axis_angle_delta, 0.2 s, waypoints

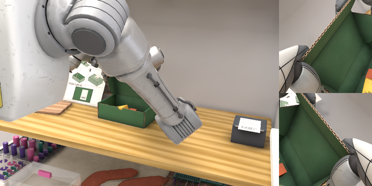R 741 -53 154, 35 1 -94, 81 49 31, 49, tips 13 19 134, 25 84 135, 7 83 135, -12 84 132. L 735 127 155, 35 1 -93, -84 45 -31, 49, tips 13 -18 135, 25 -84 135, 6 -83 136, -11 -84 131. Base. Camera -403 -583 540, 85 43 -31, 46 -89 3

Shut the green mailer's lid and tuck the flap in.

right position: -1.1 -0.1 -0.9; rotation: -0.03 -1.00 0.00 5.1; gripper: 4.8; thumb: 0.0 0.0 -0.1; index: 0.0 -0.2 -0.1; middle: 0.0 0.0 0.1; ring: 0.0 0.0 0.0
left position: -1.1 0.0 -1.0; rotation: 0.06 -1.00 0.00 5.2; gripper: 4.8; thumb: 0.0 0.0 0.0; index: 0.0 0.2 0.0; middle: 0.0 0.0 0.0; ring: 0.0 0.0 0.0
base: 0.0 0.0 0.0
